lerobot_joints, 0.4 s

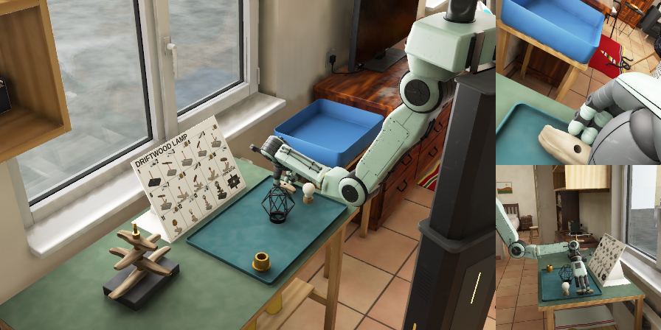R joints -15 18 78 -37 -88 91, 647 21 36, 14 3 -99, 26 -97 1, 43, tips 20 25 149, 31 87 150, 8 87 150, -13 48 80. Torso joints 704. Base. Camera -765 1050 1196, 72 -45 -53, -53 -85 0
{"j1.pos": -14.7, "j2.pos": 17.5, "j3.pos": 78.5, "j4.pos": -37.3, "j5.pos": -88.0, "j6.pos": 90.9, "grip.pos": 38, "thumb_x.pos": 19.6, "thumb_y.pos": 24.9, "thumb_z.pos": 148.6, "index_x.pos": 30.8, "index_y.pos": 87.3, "index_z.pos": 150.0, "middle_x.pos": 7.8, "middle_y.pos": 87.4, "middle_z.pos": 149.8, "ring_x.pos": -13.4, "ring_y.pos": 48.2, "ring_z.pos": 79.9, "t1.pos": 704.1, "forward.pos": 0.0, "left.pos": 0.0, "turn_left.pos": 0.0}

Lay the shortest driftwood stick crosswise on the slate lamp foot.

{"j1.pos": -14.4, "j2.pos": 17.5, "j3.pos": 77.8, "j4.pos": -37.2, "j5.pos": -87.4, "j6.pos": 91.1, "grip.pos": 34, "thumb_x.pos": 19.6, "thumb_y.pos": 28.4, "thumb_z.pos": 148.6, "index_x.pos": 30.8, "index_y.pos": 83.8, "index_z.pos": 150.0, "middle_x.pos": 7.8, "middle_y.pos": 83.8, "middle_z.pos": 149.8, "ring_x.pos": -13.4, "ring_y.pos": 48.2, "ring_z.pos": 80.2, "t1.pos": 704.1, "forward.pos": 0.0, "left.pos": 0.0, "turn_left.pos": 0.0}
